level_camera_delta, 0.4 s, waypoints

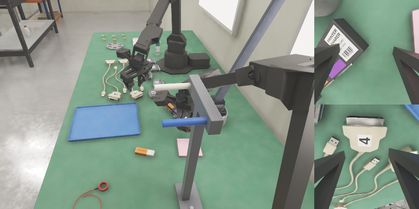R -91 501 789, -20 96 20, -66 2 -75, 54. L 121 514 572, 11 95 29, -30 31 -90, 66. Camera 552, 1 60 80, 100 -2 0

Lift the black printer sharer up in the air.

R500500500500500500500 L536504513487478468500
